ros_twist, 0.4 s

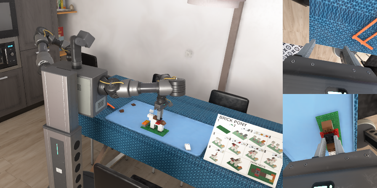R 347 -482 123, 0 0 -100, -99 17 0, 25. L 449 351 188, 0 0 -100, -17 -99 0, 85. Base. Camera -1214 -964 1025, 84 34 -41, 40 -91 7

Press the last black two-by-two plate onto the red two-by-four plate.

right_twist: {linear: {x: 0.000, y: -0.001, z: -0.013}, angular: {x: 0.00, y: 0.00, z: 0.00}}
right_gripper: {position: 0.013}
left_twist: {linear: {x: 0.000, y: 0.000, z: 0.000}, angular: {x: 0.00, y: 0.00, z: 0.00}}
left_gripper: {position: 0.085}
cmd_vel: {linear: {x: 0.000, y: 0.000}, angular: {z: 0.000}}
